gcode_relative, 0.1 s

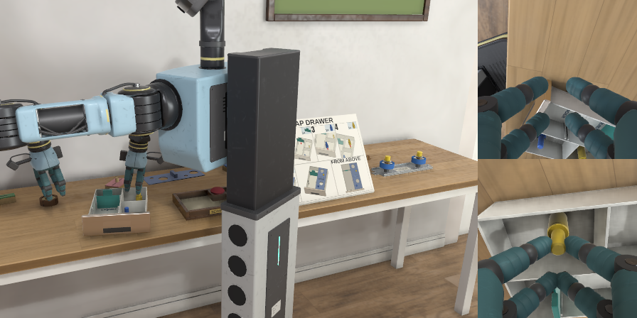R 416 -39 75, 12 10 -99, -63 78 0, 8, tips 19 -11 130, 19 13 131, -19 5 131, -19 -6 130. L 426 241 150, -5 -16 -99, 95 -32 1, 14, tips 18 15 131, 19 -16 131, -19 -15 131, -19 15 131. Base. Camera -706 956 669, 55 -78 -32, -81 -58 2

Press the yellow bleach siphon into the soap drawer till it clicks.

T1 G91 G1 X0.0 Y0.1 Z-0.5 A0.0 B0.0 C0.0 S0.0
T1 M100 (thumb) 0.0 -4.5 1.5
T1 M100 (index) 0.0 6.1 2.0
T1 M100 (middle) 0.0 6.5 2.5
T1 M100 (ring) 0.0 -6.0 2.5
T2 G91 G1 X0.0 Y0.0 Z0.0 A0.0 B0.0 C0.0 S14.4
